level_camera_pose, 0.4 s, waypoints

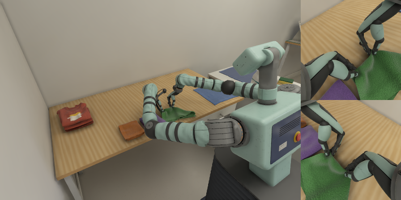R 120 710 993, 1 83 -55, -63 43 64, 1, tips 12 31 104, 18 42 105, 4 47 103. L 49 711 954, 47 83 -29, 21 -43 -88, 0, tips 15 -30 105, 18 -43 106, 4 -42 103. Base. Camera 1523, -2 55 84, 100 4 0
R530677498501583445437543564001t500500500i500500500m500500500 L512678488547583471521457412000t500500500i500500500m500500500 B500500500

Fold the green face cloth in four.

R530677499501583445437543564035t501482500i499521500m499518502 Lt503464480i497524486m501508495
